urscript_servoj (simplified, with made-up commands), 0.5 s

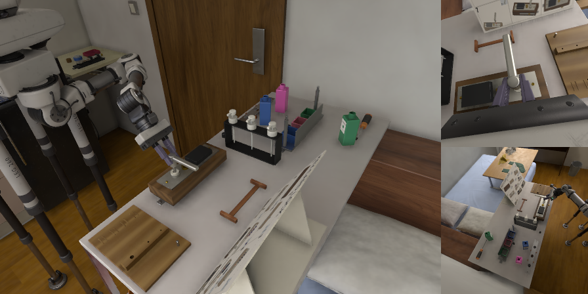R joints -79 95 83 138 112 62 -51, 697 14 118, 63 -18 -75, -27 -96 0, 22. Torso joints 618. Base. Camera 1146 -582 679, -34 73 -59, 93 37 -7
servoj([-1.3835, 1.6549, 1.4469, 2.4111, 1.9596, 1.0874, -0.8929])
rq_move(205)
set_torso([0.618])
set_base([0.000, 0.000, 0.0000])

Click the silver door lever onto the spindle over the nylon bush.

servoj([-1.3844, 1.6270, 1.4970, 2.4200, 2.0197, 1.0774, -0.9018])
rq_move(255)
set_base([0.000, 0.000, 0.0001])
